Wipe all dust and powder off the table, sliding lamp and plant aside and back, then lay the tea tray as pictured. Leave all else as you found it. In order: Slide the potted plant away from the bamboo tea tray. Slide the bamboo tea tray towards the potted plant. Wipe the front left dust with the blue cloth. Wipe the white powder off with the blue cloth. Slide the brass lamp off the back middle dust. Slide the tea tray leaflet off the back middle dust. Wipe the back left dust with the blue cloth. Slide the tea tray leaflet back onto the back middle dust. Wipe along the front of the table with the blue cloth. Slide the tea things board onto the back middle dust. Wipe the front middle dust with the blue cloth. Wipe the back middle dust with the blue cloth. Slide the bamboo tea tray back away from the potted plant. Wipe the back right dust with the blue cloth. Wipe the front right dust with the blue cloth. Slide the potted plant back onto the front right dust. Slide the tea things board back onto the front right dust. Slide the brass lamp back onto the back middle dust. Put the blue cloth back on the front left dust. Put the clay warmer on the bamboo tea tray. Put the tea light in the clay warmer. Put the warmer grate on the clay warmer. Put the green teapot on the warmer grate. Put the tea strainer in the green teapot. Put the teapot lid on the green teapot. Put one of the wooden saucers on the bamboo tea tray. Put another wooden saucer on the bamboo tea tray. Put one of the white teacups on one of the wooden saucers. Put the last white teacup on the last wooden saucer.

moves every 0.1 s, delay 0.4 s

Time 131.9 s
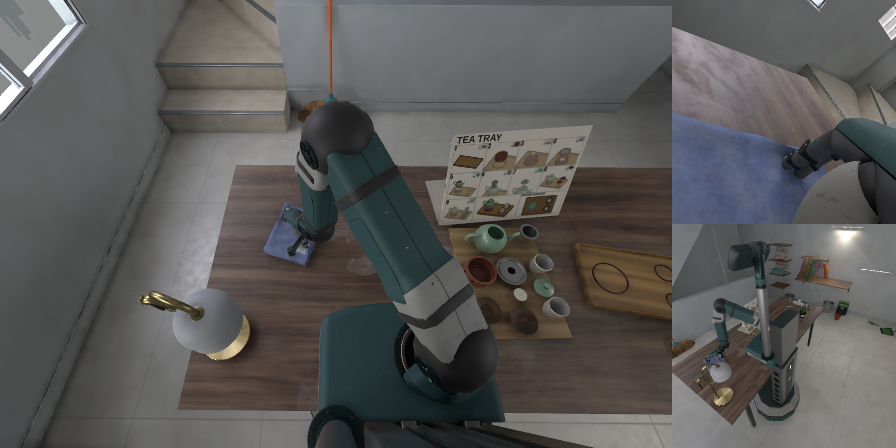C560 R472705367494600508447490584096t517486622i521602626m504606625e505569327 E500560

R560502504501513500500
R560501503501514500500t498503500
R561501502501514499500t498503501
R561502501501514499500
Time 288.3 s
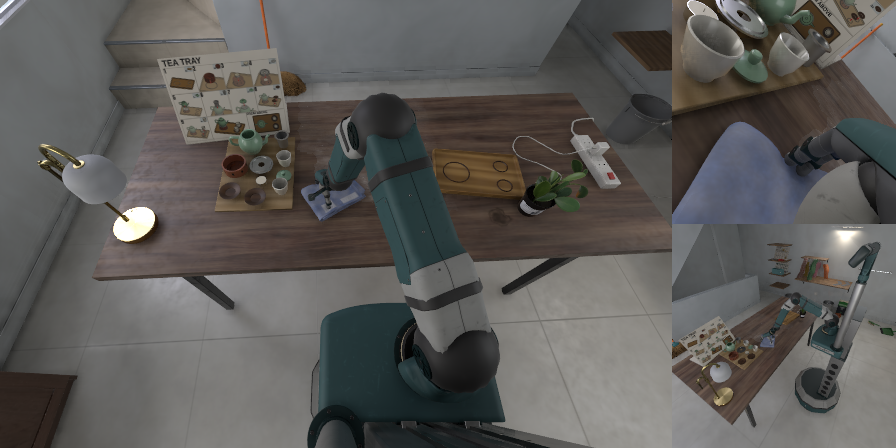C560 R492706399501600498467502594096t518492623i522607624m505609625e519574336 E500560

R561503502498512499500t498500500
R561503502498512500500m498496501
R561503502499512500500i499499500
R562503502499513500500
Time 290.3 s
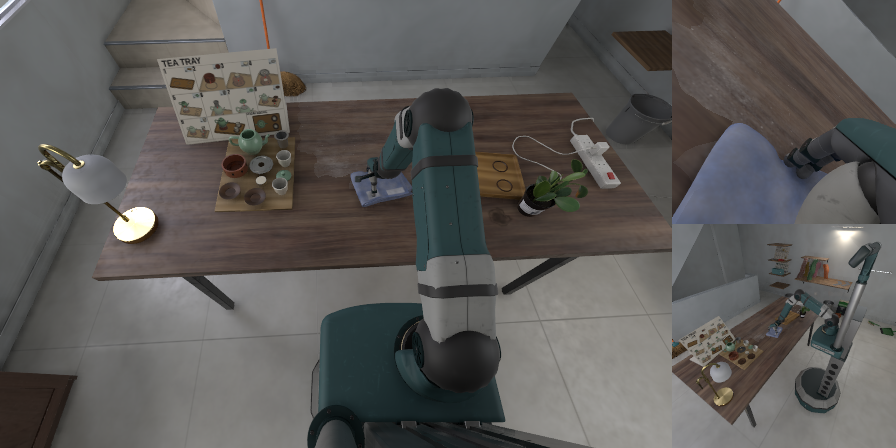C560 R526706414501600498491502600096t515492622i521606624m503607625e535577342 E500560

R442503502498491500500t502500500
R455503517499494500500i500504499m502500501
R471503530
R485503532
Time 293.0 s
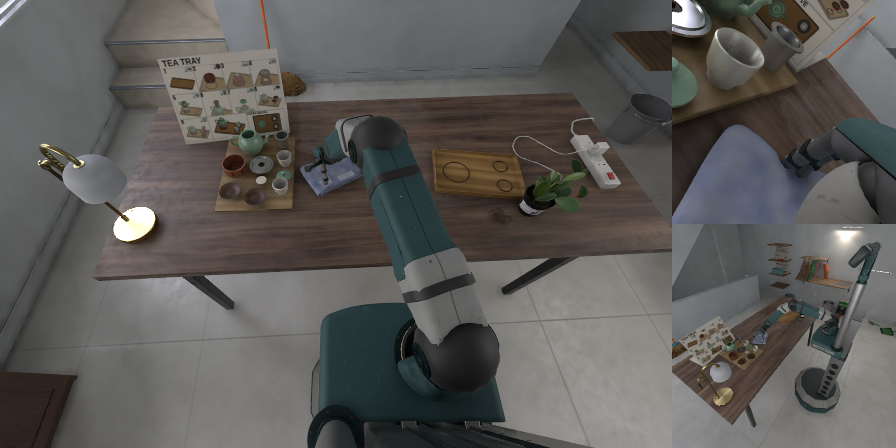C560 R487706427501600498469502595096t516492622i521604625m504607625e518590343 E500560

R515506501500502500500
R509515500500501500500t500499500m500498500
R504518500
R498515500
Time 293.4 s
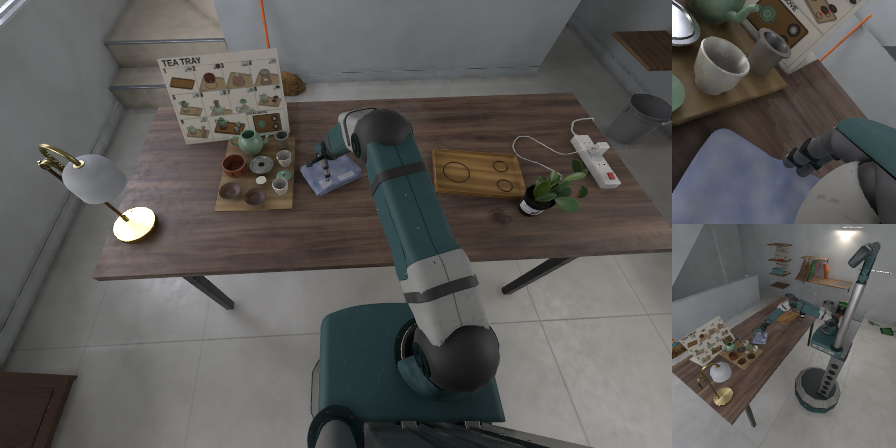C560 R490700427501600497471503596096t516491623i521605625m504609625e520585342 E500560

R491508500500499500500
R495504500
R514504500499502500500
R535503500499506500500
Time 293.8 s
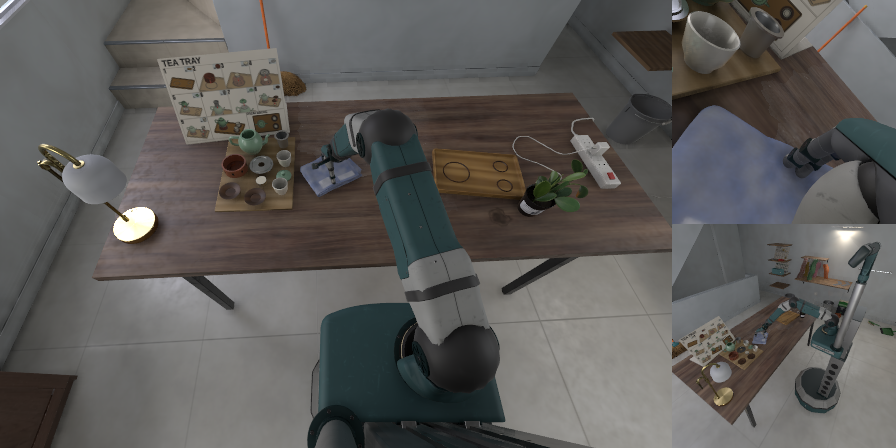C560 R494705427501600497473503596096t515488623i521605625m504607625e521589343 E500560

R550503501499508500500i500502499m500499501
R557503502498509500500
R559503502498510500500
R560503502499510500500m499498501
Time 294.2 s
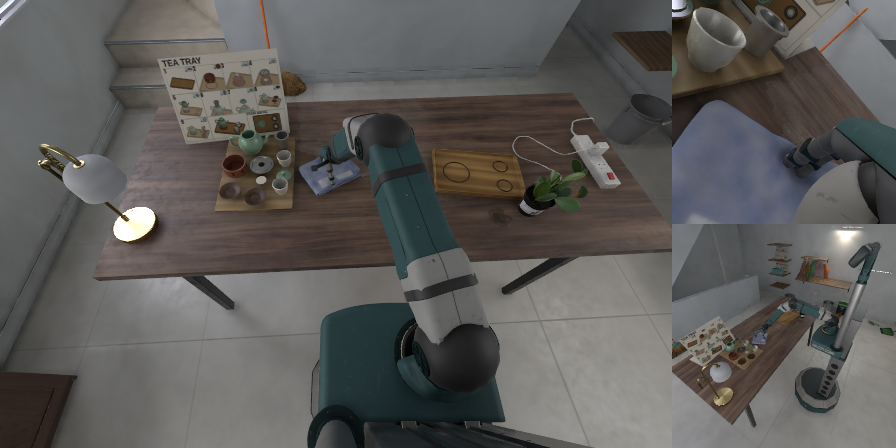C560 R496706428501600498475502597096t515488623i521605624m504607625e524588344 E500560

R561504502499510500500
R562503502498510500500i499503499
R561503502498510500500i499504499
R562504503499510500500m499498501
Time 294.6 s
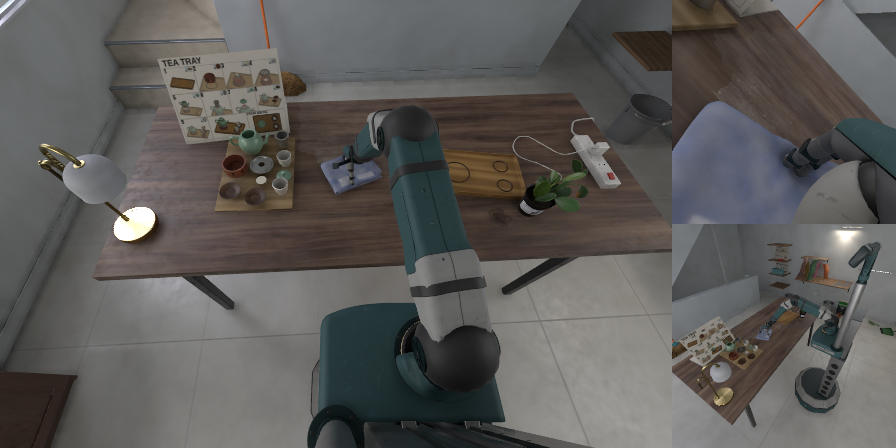C560 R518706429500600498488502599096t516488623i522604625m505607625e534586345 E500560

R562504503499510500500m499497500
R556503507498509500500t499500500
R544503515498507500500m498497500
R527503525
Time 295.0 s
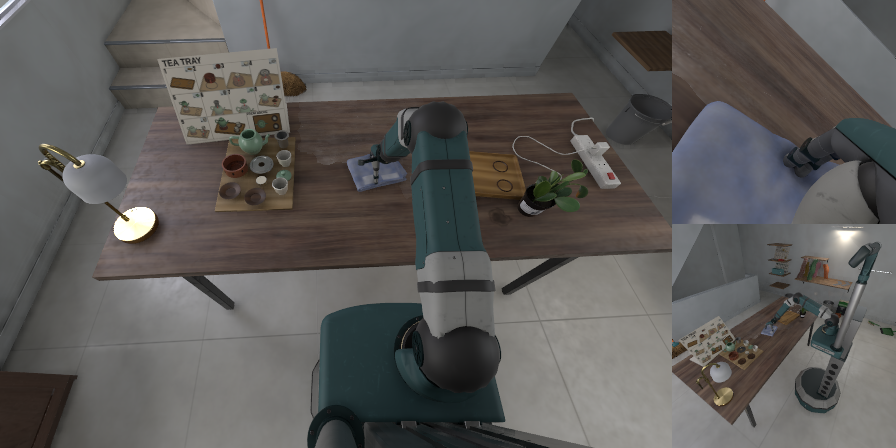C560 R542706430500600498502502600096t516488623i521606624m505607625e546586345 E500560

R510504535499500500500
R490503533499497500500m499500501
R468503518499495500500m500501501
R452504504499493500500i501503499m501502501
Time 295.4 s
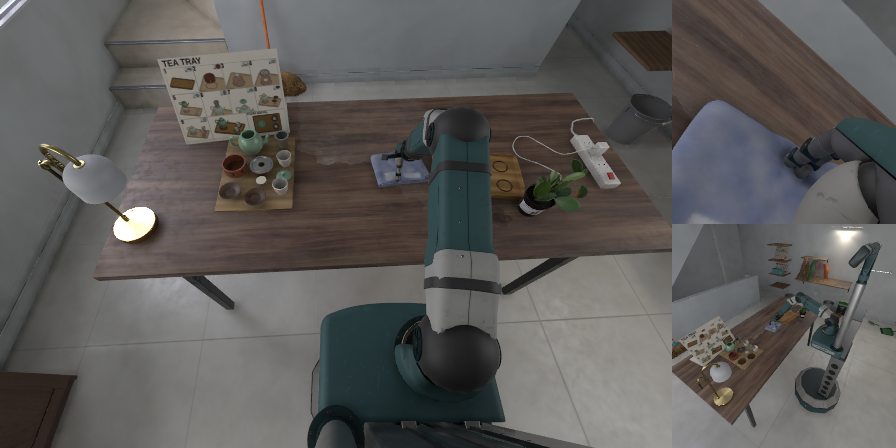C560 R560706434499600497513503599096t515487623i521605624m504605625e553589346 E500560

R444504498499491500500i502503499
R441504496499491500500i502502499
R439503496499491500500t501500500m502499500
R438503495499490500500i502500500
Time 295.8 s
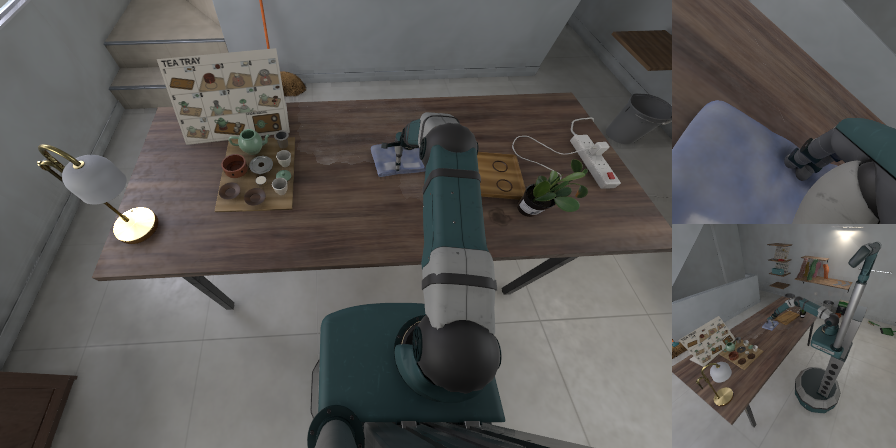C560 R554706446500600497509503600096t514487623i520606624m502606625e548599348 E500560

R438504495499490500500i501499500
R438503496498491500500t502500500i501498501
R437503496498491500500m501498501
R438503496499491500500i501498501
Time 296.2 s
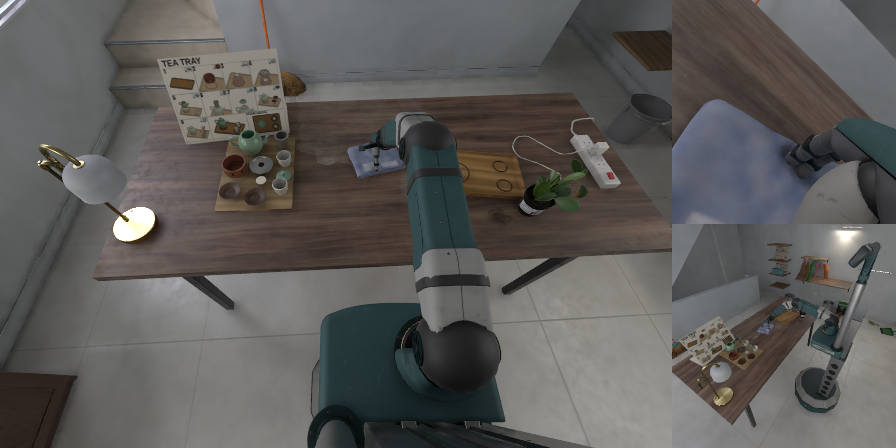C560 R531706445500600498495502600096t514488623i521608623m503607625e538598348 E500560

R440503496499491500500
R451504494499493500500m502499500
R471504491499496500500i500498501
R492503488
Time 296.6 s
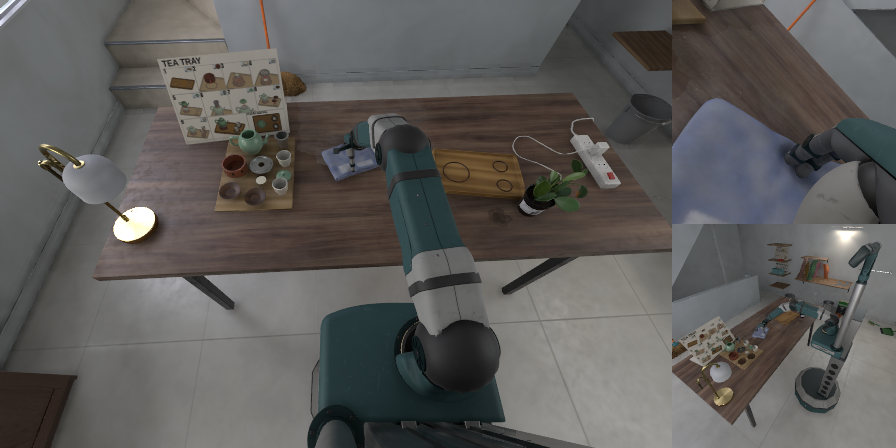C560 R507706444501600497482503598096t515488623i522607624m504607625e527601347 E500560

R508503487499501500500
R513503490498502500500t500501500m500498501
R509503494
Rm499497501
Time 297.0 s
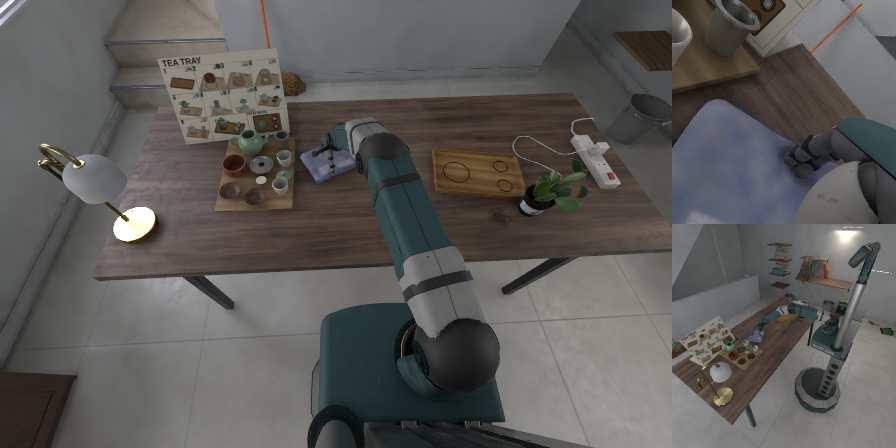C560 R493706442501600498474502597096t516488623i522607624m505607625e521601346 E500560

Rt499501500i499498501
Rm498497501
Rt499502500
Rm498497501
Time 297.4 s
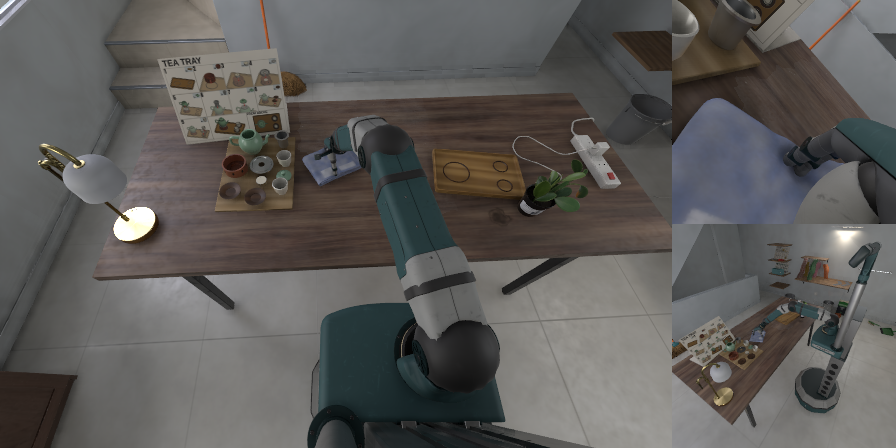C560 R496706439501600498476502597096t516489623i522606624m506608625e523598346 E500560

hold
Rt500502500
Rt500502500m499497500
hold
hold
Ri499498500
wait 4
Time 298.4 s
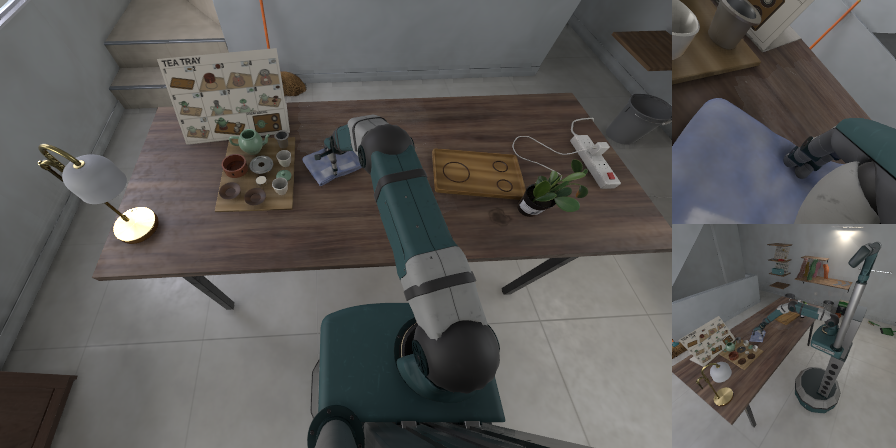C560 R496706439501600498476503597096t516492623i521605624m504606625e523598346 E500560

Rm499499501
Ri500496501
Ri500494501
Ri500493502m500499501
Ri501493502
Ri501492502
Ri500492502
Ri500493502
Ri500493502m499500500
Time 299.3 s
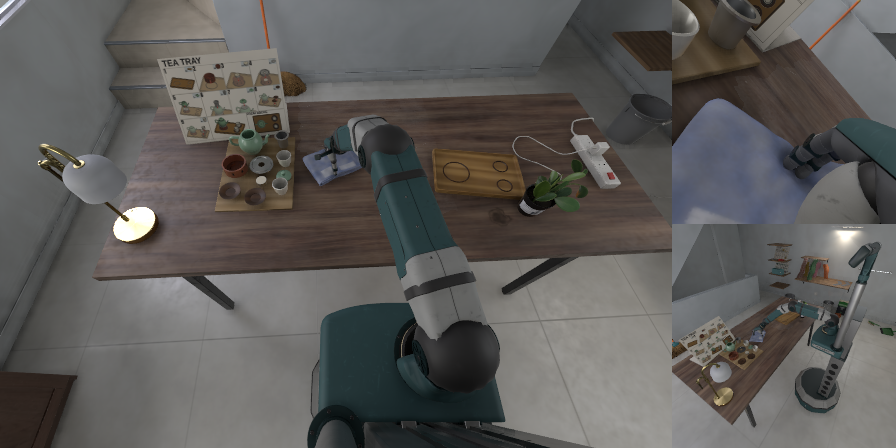C560 R496706439501600498476503597096t516492623i520602625m504606626e523598346 E500560

hold
Ri500493501
Ri500494501
Rm499501499
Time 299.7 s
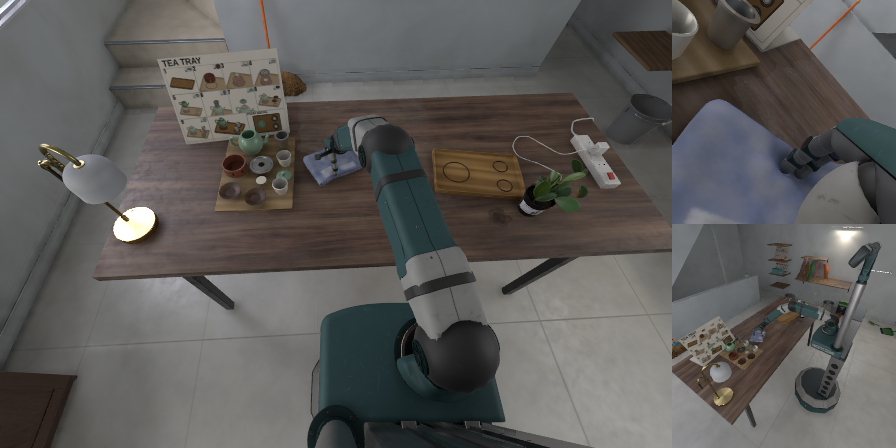C560 R496706439501600498476502597094t516492623i521598626m504605626e523597346 E500560

Ri500496501
hold
Rm499502500
Ri501496500
Ri501497500
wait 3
Ri501496501
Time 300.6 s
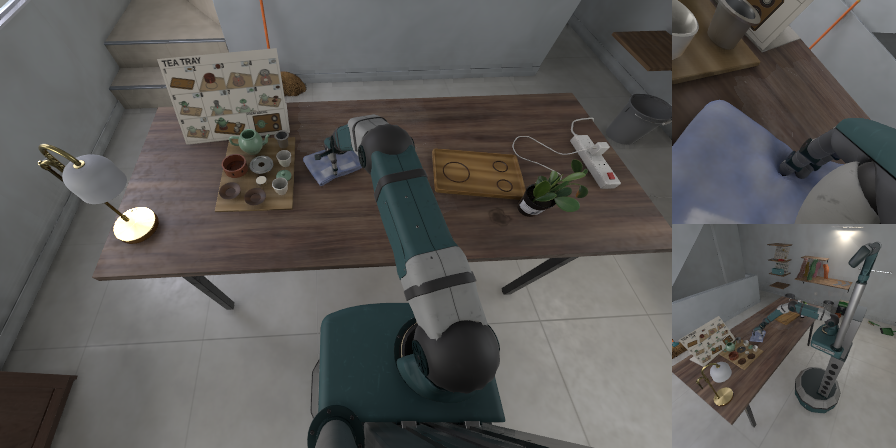C560 R496706439501600498476502597094t516492623i520596627m504606625e523598346 E500560

Ri501495501
Rm499502500
hold
Ri500494501
hold
hold
Rm498503500
Ri501493502m498503501
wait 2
Ri501494501
Ri500496500m498503499
Ri500497500
Ri500498500
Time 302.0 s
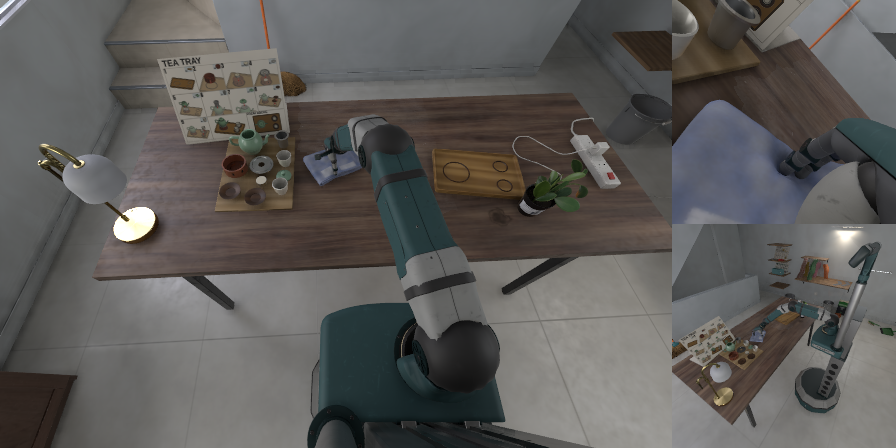C560 R496705439501600498476502597093t516492623i521596627m504606626e523597346 E500560

Rm499504499
R501494499
R500481498i501497501
R496474490499499500500t500498501
R491473477500498500500t500496500i500505499m500499500
